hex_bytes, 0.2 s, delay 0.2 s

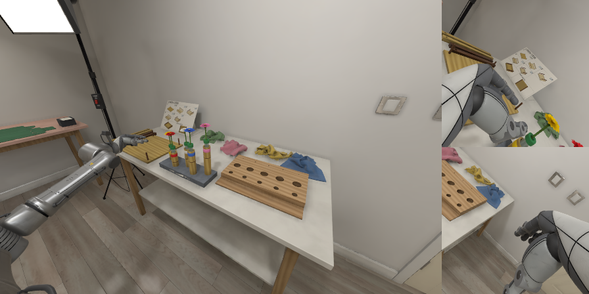R 484 150 108, 0 100 0, 36 0 93, 104, tips 9 -10 133, 25 112 135, 7 113 135, -11 113 131. L -415 320 728, 78 21 59, 60 0 -80, 19, tips 14 -26 134, 17 -76 136, 6 -47 81, -11 -43 71. Base. Head 21 27. Camera 522, 0 45 89, 100 0 0

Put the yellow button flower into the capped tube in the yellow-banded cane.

done
